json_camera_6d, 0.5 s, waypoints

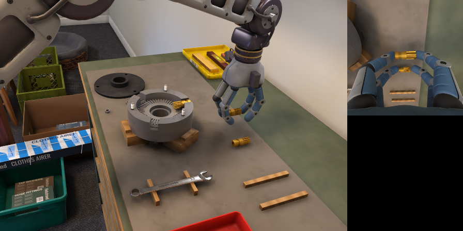R 157 -4 757, -4 82 56, 94 -15 30, 40, tips 18 -27 147, 18 29 147, -18 22 146, -18 -23 146. Base. Camera 483, 4 -83 -56
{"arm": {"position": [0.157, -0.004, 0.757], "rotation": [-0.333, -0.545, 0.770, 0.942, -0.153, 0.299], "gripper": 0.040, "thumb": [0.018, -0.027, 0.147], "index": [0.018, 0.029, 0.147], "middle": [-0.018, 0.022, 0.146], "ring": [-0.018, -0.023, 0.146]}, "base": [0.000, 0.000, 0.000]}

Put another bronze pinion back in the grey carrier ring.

{"arm": {"position": [0.090, -0.044, 0.735], "rotation": [-0.057, -0.565, 0.823, 0.997, 0.010, 0.076], "gripper": 0.025, "thumb": [0.018, -0.023, 0.146], "index": [0.018, 0.022, 0.146], "middle": [-0.018, 0.022, 0.146], "ring": [-0.018, -0.023, 0.146]}, "base": [0.000, 0.000, 0.000]}
